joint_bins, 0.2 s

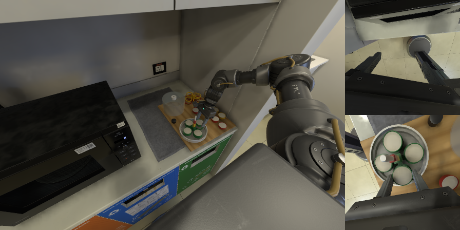R joints 97 66 -122 97 -56 11 -142, 460 -460 995, 3 24 -97, 99 -12 0, 51. L joints 154 50 -123 136 -76 41 149, 350 330 1312, 0 0 -100, -34 -94 0, 110. Torso joints 886. Base. Head -32 46. Camera 119 -43 1583, 59 -37 -72, -53 -85 0

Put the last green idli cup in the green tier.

126 127 126 126 131 128 127 111 128 128 128 128 128 128 128 255 127 128 128 128 128 128
